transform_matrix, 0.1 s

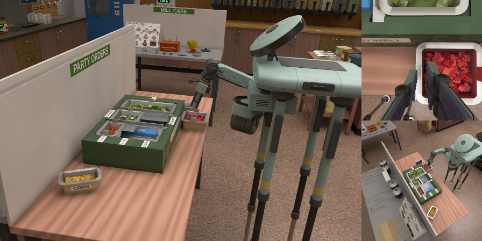R 499 -272 158, 31 0 -95, -1 -100 -1, 14. Base. Camera 339 1488 829, 12 -91 -40, -99 -15 5
matrix: 0.950 -0.009 0.311 0.499 -0.011 -1.000 0.004 -0.272 0.311 -0.007 -0.950 0.158; gripper: 0.014
base: 0.000 0.000 0.000

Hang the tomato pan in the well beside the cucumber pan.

matrix: 0.951 -0.010 0.310 0.499 -0.012 -1.000 0.003 -0.272 0.310 -0.007 -0.951 0.150; gripper: 0.015
